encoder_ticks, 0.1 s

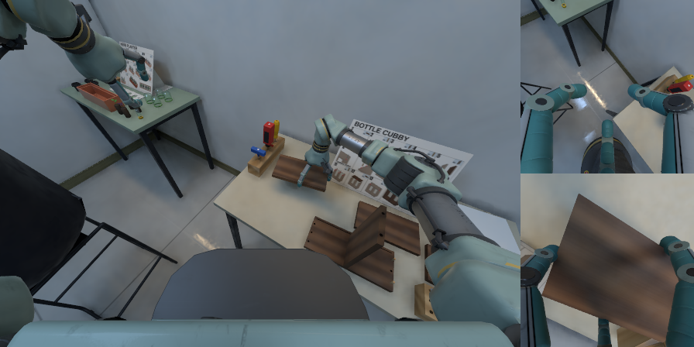R joints 70 28 -76 64 -141 104 113, 610 -217 105, -1 -1 -100, 35 94 -1, 142, tips 0 -74 147, 76 35 144, -74 35 145. L joints 103 54 -69 105 -149 122 -36, 578 348 486, 59 9 -80, 65 -64 41, 64, tips 0 40 146, 35 -20 146, -35 -20 147. Torso joints 395. Base. Head 0 49. Camera 110 13 686, 65 -1 -76, 0 -100 1
2846,2363,1182,2781,448,3234,3333,142,0,-74,147,76,35,144,-74,35,145,3225,2667,1258,3237,356,3434,1644,64,0,40,146,35,-20,146,-35,-20,147,395,0,0,2048,2049,2603

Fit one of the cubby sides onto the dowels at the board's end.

2842,2378,1189,2797,452,3230,3333,129,1,-63,149,33,24,150,-30,25,150,3235,2660,1253,3248,350,3447,1651,64,0,40,146,35,-20,146,-35,-20,147,395,-18,-35,1997,2049,2603
